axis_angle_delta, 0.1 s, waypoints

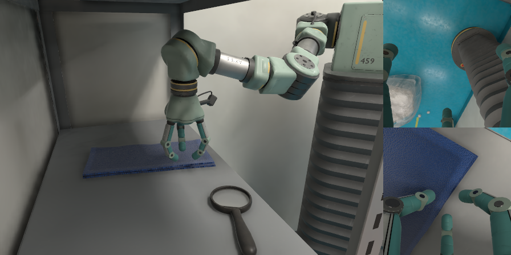R 564 -434 994, -5 -3 -100, 79 61 -6, 40, tips 0 -28 147, 24 14 147, -25 14 147. L 418 142 1151, 0 0 -100, 0 -100 0, 142, tips 0 82 147, 71 -41 147, -71 -41 147. Camera 1093 -154 1275, -84 -42 -34, -44 90 0

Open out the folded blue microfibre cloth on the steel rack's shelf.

right position: -0.1 0.0 -2.4; rotation: -0.18 -0.56 -0.81 0.4; gripper: 4.0; thumb: 0.0 -0.1 0.0; index: 0.0 0.0 0.0; middle: 0.0 0.0 0.0
left position: 0.0 -0.1 0.0
